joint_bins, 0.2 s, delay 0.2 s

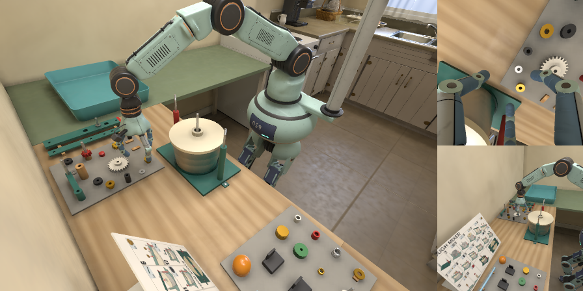R joints 14 53 67 8 57 72, 610 -130 123, 0 9 -100, -1 -100 -9, 80, tips 0 -48 147, 42 24 147, -42 24 146. Torso joints 306. Base. Camera 834 455 661, -55 -53 -64, -73 68 7

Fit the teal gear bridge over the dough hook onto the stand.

128 128 128 128 128 128 145 128 128 128 128 128 128 128 128 128 128 128 119 128
